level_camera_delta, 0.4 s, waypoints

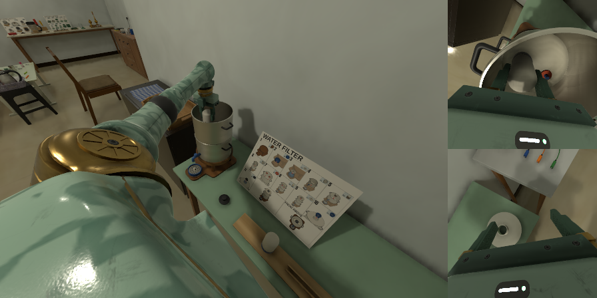R 547 484 -302, 60 80 -8, -12 -1 -99, 110. L -80 443 682, 1 100 1, 87 0 -49, 48. Base. Head 52 44. Camera 732, 0 70 71, 100 0 0

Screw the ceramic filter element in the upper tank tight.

R500500501 L499500500500500500513 B500500500
